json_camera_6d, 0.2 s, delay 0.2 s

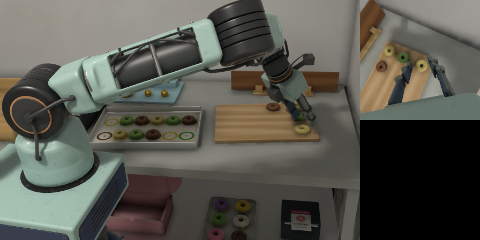R 341 -9 1204, 49 58 65, 53 39 -75, 52. Camera 664, -8 -87 -49
{"arm": {"position": [0.341, -0.009, 1.204], "rotation": [0.690, -0.713, 0.123, 0.533, 0.386, -0.752], "gripper": 0.052}}

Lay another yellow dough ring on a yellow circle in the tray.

{"arm": {"position": [0.343, 0.005, 1.212], "rotation": [0.690, -0.714, 0.122, 0.533, 0.386, -0.753], "gripper": 0.052}}
